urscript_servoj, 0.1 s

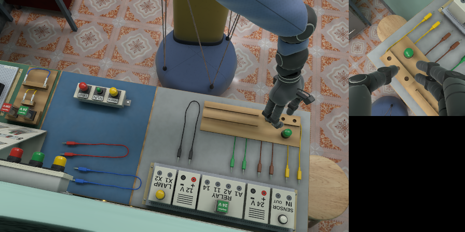R joints 122 -5 -119 107 -44 2 -107, 662 290 84, 27 23 -94, 64 -77 -1, 36, tips 0 -30 177, 15 29 178, -15 29 178. Torso joints 573. Base. Camera 1008 -27 949, -34 -5 -94, -9 100 -2
servoj([2.1254, -0.0939, -2.0794, 1.8604, -0.7678, 0.0366, -1.8717])
rq_move(195)
set_thumb([0.000, -0.030, 0.177])
set_index([0.015, 0.029, 0.178])
set_middle([-0.015, 0.029, 0.178])
set_torso([0.573])
set_base([0.000, 0.000, 0.0000])

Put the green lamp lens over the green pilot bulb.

servoj([2.1161, -0.1011, -2.0849, 1.8393, -0.7652, 0.0400, -1.8817])
set_thumb([0.000, -0.030, 0.176])
set_base([0.000, 0.000, 0.0001])
